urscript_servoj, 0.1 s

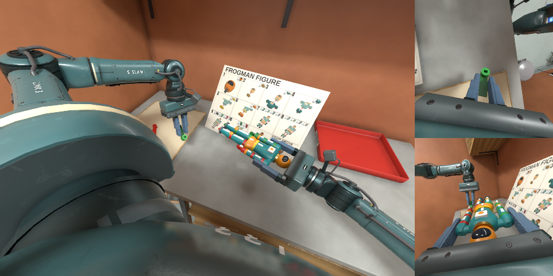R joints 62 14 -91 76 2 35 -121, 437 174 156, -10 99 6, 99 10 1, 102. L joints 39 95 -48 107 -75 84 -80, 319 447 134, -12 -22 -97, -99 3 11, 19. Torso joints 394. Base. Head 47 44. Camera 85 60 526, 49 53 -69, 73 -68 0
servoj([1.0826, 0.2513, -1.5932, 1.3242, 0.0405, 0.6160, -2.1066]) # right
rq_move(20) # right
servoj([0.6735, 1.6663, -0.8399, 1.8638, -1.3026, 1.4638, -1.4016]) # left
rq_move(212) # left
set_torso([0.394])
set_base([0.000, 0.000, 0.0000])
set_head([0.8195, 0.7668])

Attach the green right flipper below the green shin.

servoj([1.0793, 0.2516, -1.5902, 1.3241, 0.0415, 0.6188, -2.1102]) # right
rq_move(43) # right
servoj([0.8621, 1.4089, -0.7915, 1.9609, -1.6468, 1.8158, -1.0442]) # left
rq_move(255) # left
